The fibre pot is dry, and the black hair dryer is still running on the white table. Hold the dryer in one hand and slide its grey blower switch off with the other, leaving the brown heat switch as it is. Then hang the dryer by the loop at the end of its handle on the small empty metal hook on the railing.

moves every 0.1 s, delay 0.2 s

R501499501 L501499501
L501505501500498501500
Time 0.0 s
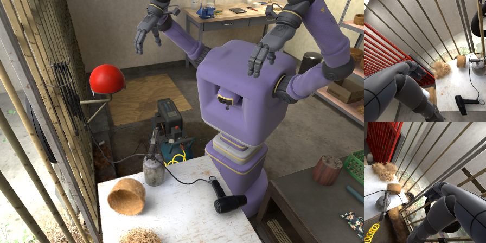C538 R467590486500600500430500428082t517489604i526592607m507592607e476588565 L559576416500600499569500572083t517511604i526408607m507408607e627586437

L501515499500495501500
L501529497500491502500
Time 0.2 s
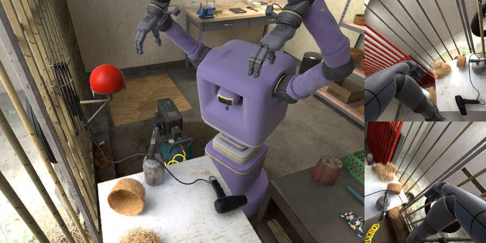C538 R467590486501600500430500428082t517489604i526592607m507592607e476588565 L559576416500600499569501572083t517511604i526408607m507408607e627586437

L502541495501487503500
L503549495501484503500e520521486
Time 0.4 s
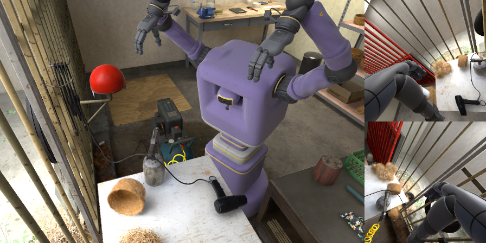C538 R467590486501600500430500428082t517489604i526592607m507592607e476588565 L559581415499600499566501575083t517511604i526408607m507408607e629587436

L502551495500483504500e518520488
L501552495500483504500e515520489
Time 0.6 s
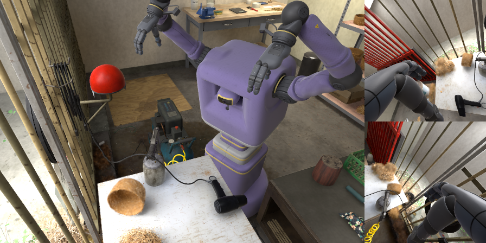C538 R467590486501600500430500428082t517489604i526592607m507592607e476588565 L559591414496600500557502582083t517511604i526408607m507408607e634592432

L501553494501483504500
L502553494501482504500
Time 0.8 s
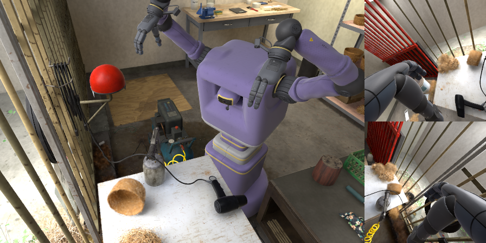C538 R467590486501600500430500428082t517489604i526592607m507592607e476588565 L559602412493600499546504589083t517511604i526408607m507408607e638596430

L502552495501483504500
L502553495501483504500e502516492
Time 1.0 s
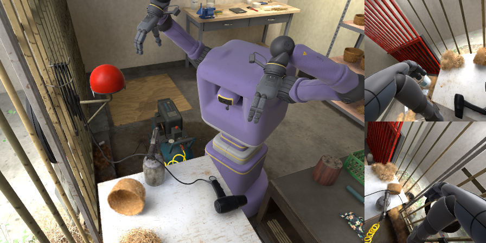C538 R467590486501600500430500428082t517489604i526592607m507592607e476588565 L559614411491600499534504594083t517511604i526408607m507408607e641601428

L502553494501482503500
L501553494500482503500
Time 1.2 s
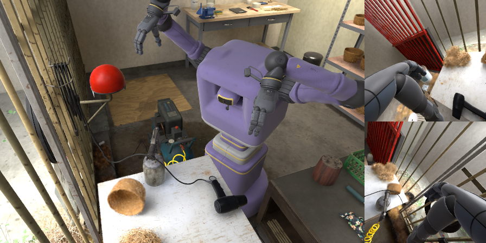C538 R467590486501600500430500428082t517489604i526592607m507592607e476588565 L559626409488599498521504598083t517511604i526408607m507408607e643605426

L501553494500483504500
L501553495501483504500e493514492
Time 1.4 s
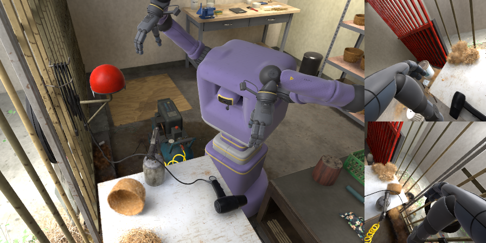C538 R467590486501600500430500428082t517489604i526592607m507592607e476588565 L560638408486599497508504600083t517511604i526408607m507408607e643608424

L501552495501483504500
L501552495500484503500
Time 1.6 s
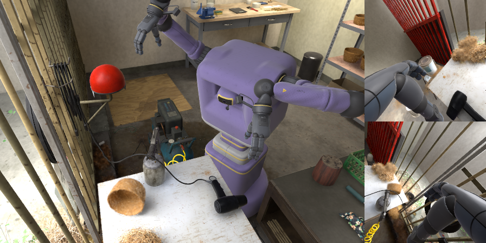C538 R467590485501600500430500428082t517489604i526592607m507592607e476588565 L560650406484599495495504600083t517511604i526408607m507408607e642612422

L500553495500486503500
L499553496500489503500e483517492
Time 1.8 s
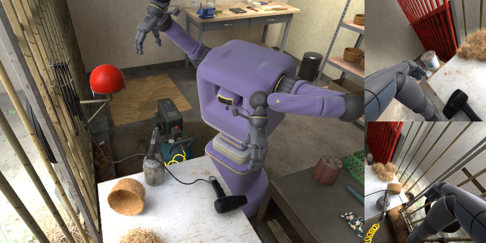C538 R467590486501600500430500428082t517489604i526592607m507592607e476588565 L560661405482598493482503598083t517511604i526408607m507408607e640615420

L498553496500491502500
L497551497500493501500
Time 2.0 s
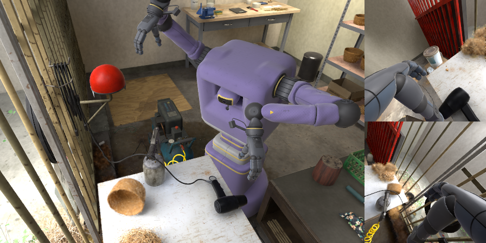C538 R467590486501600500430500428082t517489604i526592607m507592607e476588565 L559673403480598492473503596083t517511604i526408607m507408607e637620418

L496549498501496501500
L496540498500498501500e483516496
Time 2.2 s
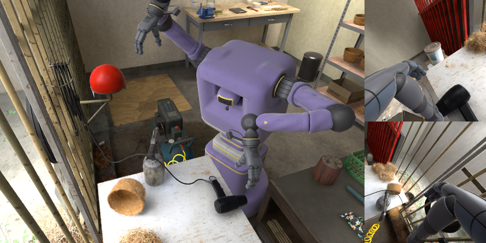C538 R467590486501600500430500428082t517489604i526592607m507592607e476588565 L559685402480597490467502594083t517511604i526408607m507408607e633623417

L497529499
L498515500
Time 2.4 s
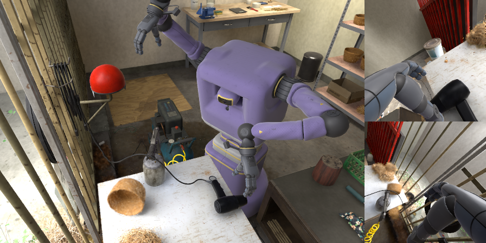C538 R467590486501600500430500428082t517489604i526592607m507592607e476588565 L558696401479597491465501594083t517511604i526408607m507408607e630628415

L500505501
hold
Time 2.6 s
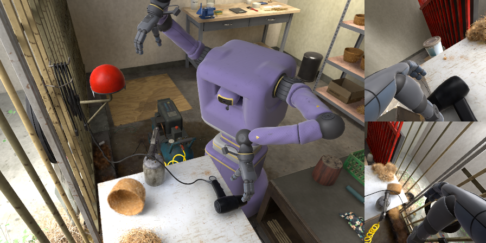C538 R467590486500600500430500428082t517489604i526592607m507592607e476588565 L557701401479597490464502593083t517511604i526408607m507408607e627630415

hold
hold
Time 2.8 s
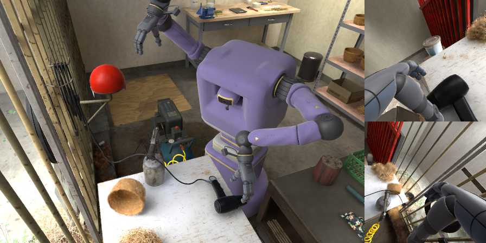C538 R467590486501600500430500428082t517489604i526592607m507592607e476588565 L557702401479597490464502593083t517511604i526408607m507408607e626631415

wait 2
L501497501
hold
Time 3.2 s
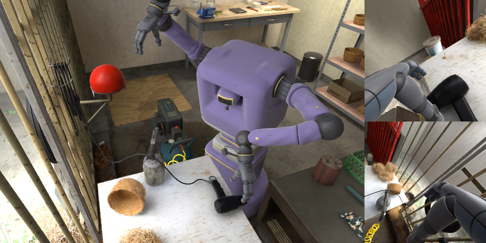C538 R467590486501600500430500428082t517489604i526592607m507592607e476588565 L557702401479597490464502593083t517511604i526408607m507408607e626631415

hold
L500498502
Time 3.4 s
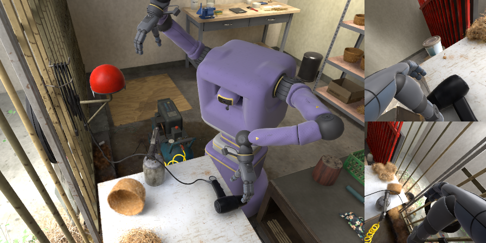C538 R467590486501600500430500428082t517489604i526592607m507592607e476588565 L557701401479597490464502593083t517511604i526408607m507408607e626631415

hold
L500500501t500495501i500506500m500506500
L499507500t500497501i500502500m500501500e497509499
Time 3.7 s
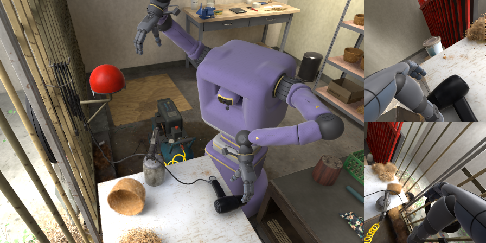C538 R467590486501600500430500428082t517489604i526592607m507592607e476588565 L557701401479597490464502593083t517511604i526408607m507408607e626631415

L498514499501499500500t500486503i500510501m500506501e497517498
L498520499t500494501i500505500m500505500
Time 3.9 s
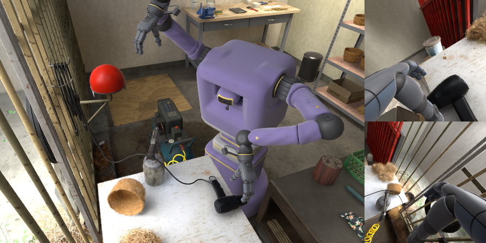C538 R467590486501600500430500428082t517489604i526592607m507592607e476588565 L557702401479597490464502593083t517510605i526409607m507409607e626631415

L497523499t500496500
L496521498500500501500i500503499m500503499
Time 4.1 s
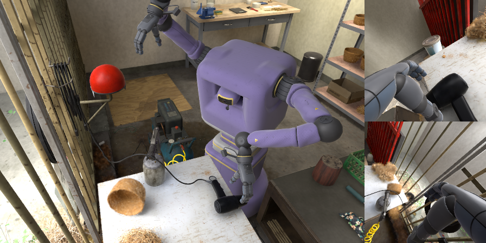C538 R467590486501600500430500428082t517489604i526592607m507592607e476588565 L556705401479597491464501593078t517506606i526412607m507412607e626635414

L497520499t500493501i500506500m500503500
L497518499t500501500i500501500m500501500
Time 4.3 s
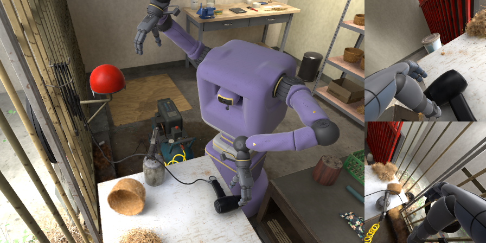C538 R467590485501600500430500428082t517489604i526592607m507592607e476588565 L555710400479597491464501593069t517501606i526416607m507416607e624638414

L498514500t500491500i500507500m500503500
L499507500t500503499i500499500m500499500
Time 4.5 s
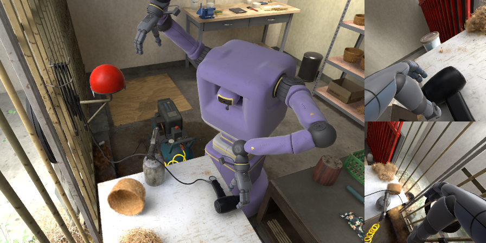C538 R467590486501600500430500428082t517489604i526592607m507592607e476588565 L555715400479597491463501593066t517500606i526418606m507418606e623641414

hold
L500499501501500500500
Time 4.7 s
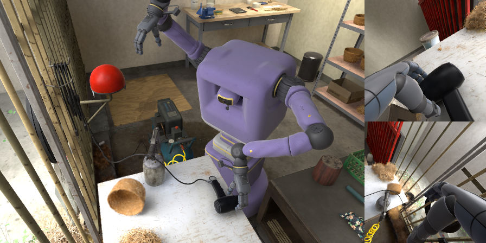C538 R467590486501600500430500428082t517489604i526592607m507592607e476588565 L554718399479597491463501593063t517498607i526419607m507419607e621643414

Lt500497500i500505500m500505500
Lt500496500i500505500m500505500
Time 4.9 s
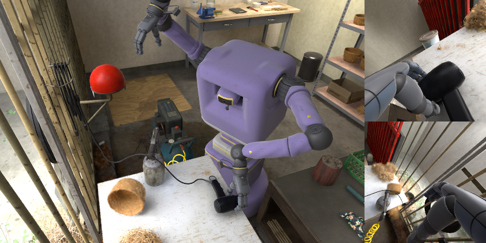C538 R467590486501600500430500428082t517489604i526592607m507592607e476588565 L554719399479597491463501593064t517499606i526419607m507419607e621643414

hold
Lt500497500i500498500m500505500
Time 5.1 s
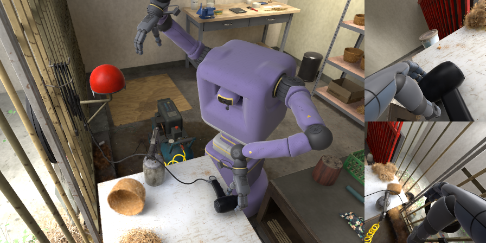C538 R467590486501600500430500428082t517489604i526592607m507592607e476588565 L554719399479597492463500593065t517500606i526419607m507419607e621643414

Lt500497500m500505500
Lt500497500
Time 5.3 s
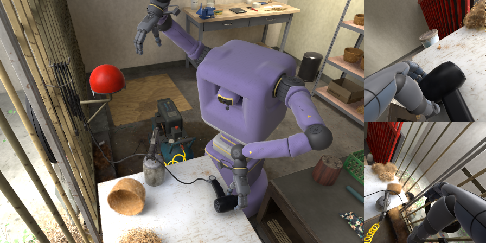C538 R467590486501600500430500428082t517489604i526592607m507592607e476588565 L554719399479597492463500593058t517497606i526422607m507422607e621643414

Lt500497500
Lt500497500
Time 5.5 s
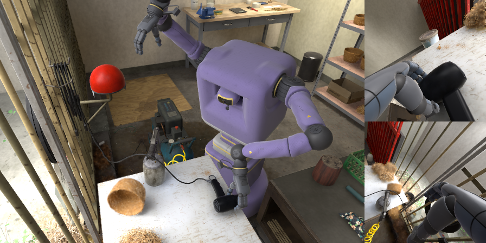C538 R467590486501600500430500428082t517489604i526592607m507592607e476588565 L554719399479597492463500593057t517495606i526423607m507423607e621643414

Lt500502500
hold
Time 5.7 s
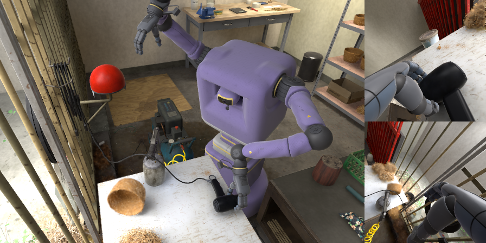C538 R467590486501600500430500428082t517489604i526592607m507592607e476588565 L554719399479597492463500593055t517494606i526423607m507423607e621643414

Lt500495500i500504500m500502500
Lt501483499i500512499m500506500
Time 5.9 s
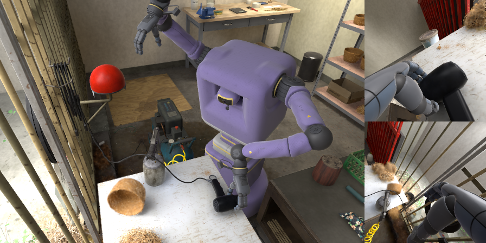C538 R467590486501600500430500428082t517489604i526592607m507592607e476588565 L554719399479597492463500593055t517494606i526423607m507423607e621643414

Lt501472496i500519497m500510499
Lt502472495i500520496m500510499
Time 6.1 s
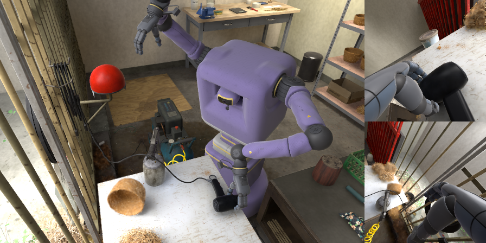C538 R467590486501600500430500428082t517489604i526592607m507592607e476588565 L554719399479597492463500593053t517493606i526424607m507424607e621643414

Lt502471494i500521495m500512498
Lt503471494i500522495
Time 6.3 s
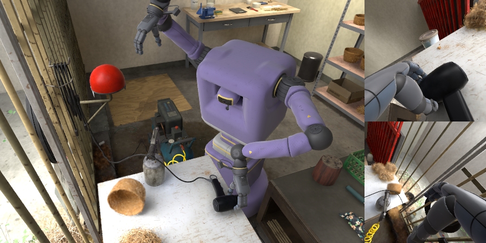C538 R467590486501600500430500428082t517489604i526592607m507592607e476588565 L554719399479597492463500593049t516491606i526426607m507426607e621643414

hold
hold
hold
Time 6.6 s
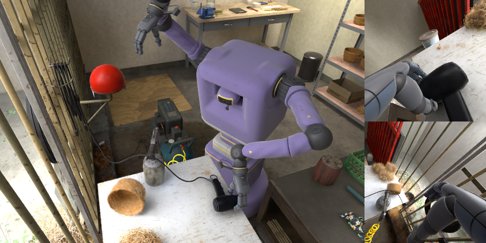C538 R467590486501600500430500428082t517489604i526592607m507592607e476588565 L554719399479597492463500593049t516491606i526426607m507426607e621643414

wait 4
L501489500e499493500
L501479500t505471493e502488500
L500473501e503487500
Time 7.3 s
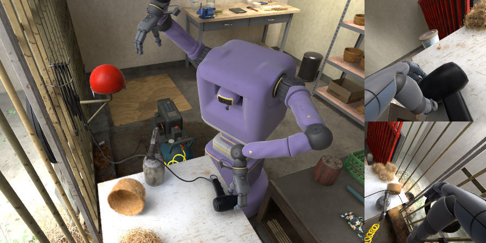C538 R467590486501600500430500428082t517489604i526592607m507592607e476588565 L554719400479597492463500593049t516490606i526426607m507426607e621643414

L500474501
L500483501
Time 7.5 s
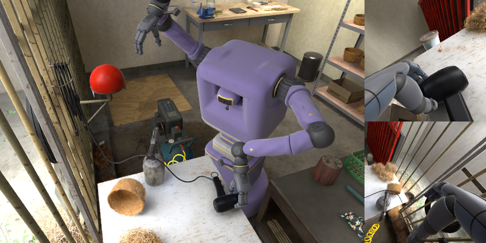C538 R467590485501600500430500428082t517489604i526592607m507592607e476588565 L554714399479597492463500593046t517489606i526427606m507427606e622640414

L500492501
hold
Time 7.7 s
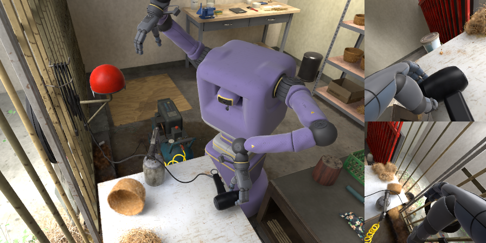C538 R467590486501600500430500428082t517489604i526592607m507592607e476588565 L554709399479597492463500593046t517489606i526427606m507427606e623638414

hold
hold
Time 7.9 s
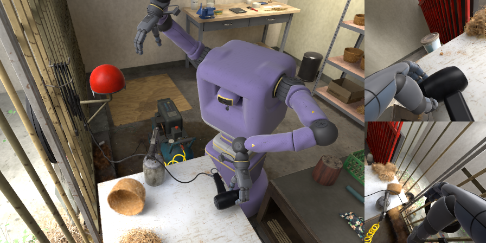C538 R467590486501600500430500428082t517489604i526592607m507592607e476588565 L554709399479597492463500593046t518489606i526427606m507427606e623637414

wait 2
L500497501
hold
Lt502473494
hold
L500499501
L500504502
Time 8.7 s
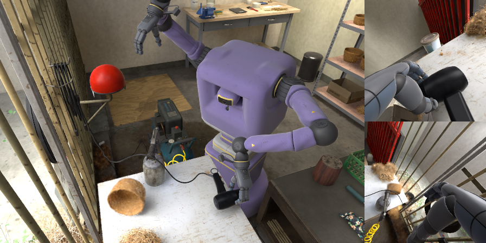C538 R467590486501600500430500428082t517489604i526592607m507592607e476588565 L554709399479597492463500593046t517489606i526427606m507427606e623637414

L500509502
L500513501
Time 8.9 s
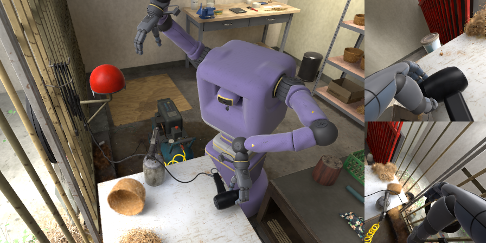C538 R467590486501600500430500428082t517489604i526592607m507592607e476588565 L554709399479597492463500593046t517489606i526427606m507427606e623637414

L501515501
L501511501
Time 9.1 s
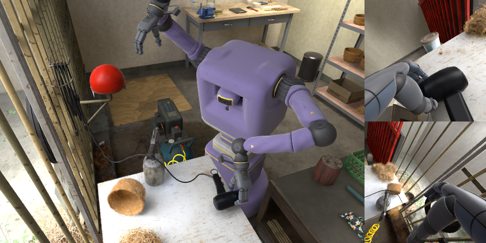C538 R467590486501600500430500428082t517489604i526592607m507592607e476588565 L553712400479597492463500593046t517489606i526427606m507427606e622639414

L501508501t502479496i500515497m500508499
Lt501493500i500505500m500503500
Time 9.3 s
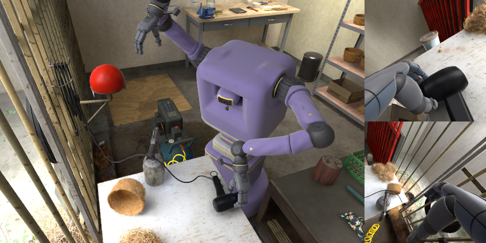C538 R467590486501600500430500428082t517489604i526592607m507592607e476588565 L553715400479597492463500593046t517489606i526427606m507427606e622641414

Lt500501500i500499500m500499500
Lt500503500i500497500m500497500
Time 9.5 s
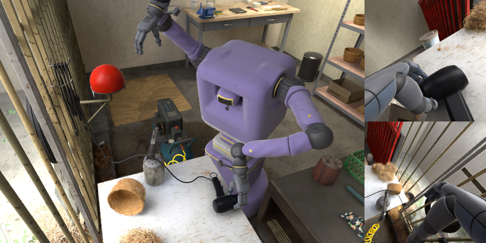C538 R467590486501600500430500428082t517489604i526592607m507592607e476588565 L553717399479597492463500593046t517489606i526427606m507427606e621642414

L500500501t501504500i500495500m500494500
Lt501510499i500491500m500492500
